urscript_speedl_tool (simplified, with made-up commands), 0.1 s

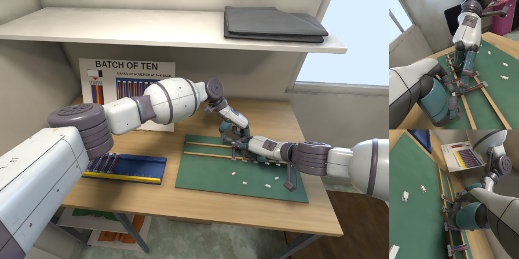R 238 610 460, 5 90 44, -79 -24 56, 0, tips 44 96 117, 40 136 150, 7 50 81. L 167 613 520, 0 97 -23, -99 2 10, 3, tips 24 -41 133, 27 -73 136, 9 -56 78. Base. Head 0 46. Camera 631, 0 71 70, 100 0 0

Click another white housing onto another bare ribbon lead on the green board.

right: speedl(in_tool([0.000, 0.000, 0.000, 0.00, 0.00, 0.00]), a=5)
right: rq_move(255)
right: set_thumb([0.000, 0.000, 0.000])
right: set_index([0.000, 0.000, 0.000])
right: set_middle([0.000, 0.000, 0.000])
left: speedl(in_tool([0.000, 0.000, 0.000, 0.00, 0.00, 0.00]), a=5)
left: rq_move(254)
left: set_thumb([0.000, 0.000, 0.000])
left: set_index([0.000, 0.000, 0.000])
left: set_middle([0.000, 0.000, 0.000])
set_base([0.000, 0.000, 0.00])
set_head([0.00, 0.00])
